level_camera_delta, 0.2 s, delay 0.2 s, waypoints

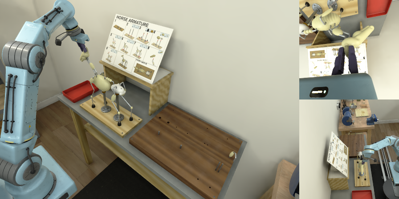R -335 372 889, 23 96 15, -78 9 62, 11. Base. Camera 714, 3 61 79, 100 -6 0

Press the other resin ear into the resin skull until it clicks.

R499506501500500502489 B500501500
